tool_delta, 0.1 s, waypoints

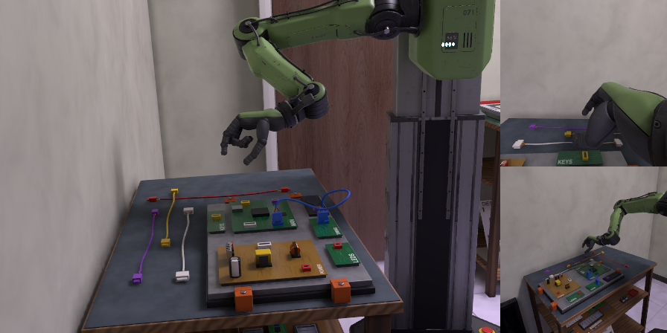R -46 300 1178, -46 76 -46, -89 -38 25, 24, tips 15 19 124, 15 74 126, 6 43 74, -10 40 66. Base. Camera 1271, -1 27 96, 100 5 0

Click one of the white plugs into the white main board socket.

R496505504498497498496t500504499i500496499m500500500r500500499 B501500500
